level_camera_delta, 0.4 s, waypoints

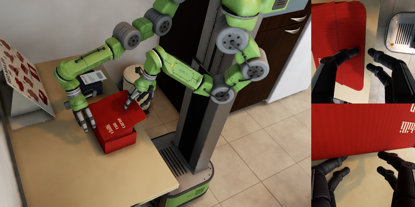R -193 1001 851, 33 90 -29, 46 -42 -78, 60, tips 18 -38 146, 18 37 146, -18 38 146, -18 -38 147. L 19 930 944, -24 97 -5, 84 23 49, 16, tips 18 16 147, 18 -16 146, -18 -66 148, -18 15 146. Base. Camera 1062, 8 70 71, 99 -11 0

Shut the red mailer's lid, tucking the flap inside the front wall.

R500500500500500500501t501501501i500501500m500500500r500500500 L505544503491500516501t500500500i500500500m500493499r500500500 B500500500
